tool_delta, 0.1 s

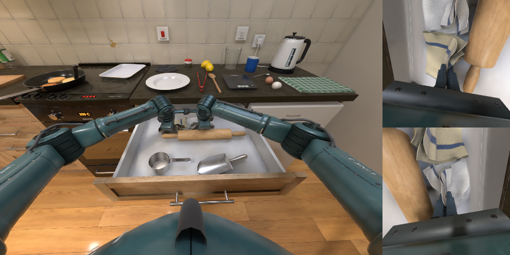R 49 431 513, -5 87 49, -9 -49 87, 4. L -99 427 501, 2 87 49, -5 49 -87, 4. Base. Head 0 41. Camera 476, 0 66 75, 100 0 0

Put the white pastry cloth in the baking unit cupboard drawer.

R504497506504501499496 L497503506496500500498 B500500500 E501500
